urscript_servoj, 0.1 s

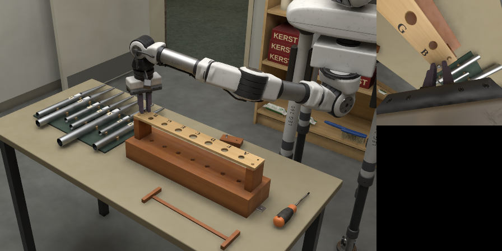R joints 34 109 94 57 72 97 -144, 523 -578 171, 0 0 -100, 79 -61 0, 15. Torso joints 521. Base. Camera 1710 153 933, -78 -37 -51, -44 90 1
servoj([0.6011, 1.9039, 1.6322, 0.9934, 1.2581, 1.7010, -2.5178])
rq_move(221)
set_torso([0.521])
set_base([0.000, 0.000, 0.0000])

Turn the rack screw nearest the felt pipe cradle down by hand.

servoj([0.6020, 1.9162, 1.6543, 0.9939, 1.2369, 1.6898, -2.8235])
rq_move(255)
set_base([0.000, 0.000, -0.0001])
